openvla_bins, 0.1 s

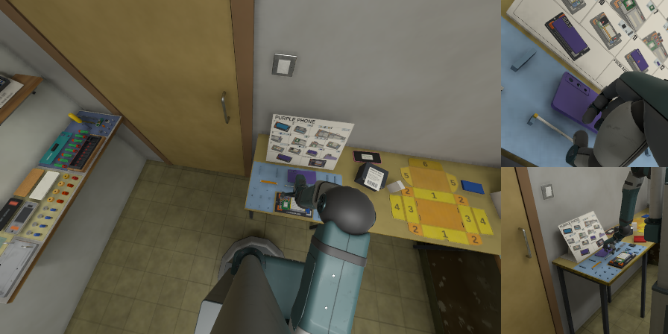R 249 101 921, 3 35 94, 30 -90 33, 5, tips 17 32 106, 18 61 107, 6 44 74. Base. Head 100 66. Camera 908, 0 -41 -91

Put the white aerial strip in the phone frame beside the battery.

127 129 129 128 128 128 13 128 128 128 128 128 128 128 128 128 128 128 128 128 128
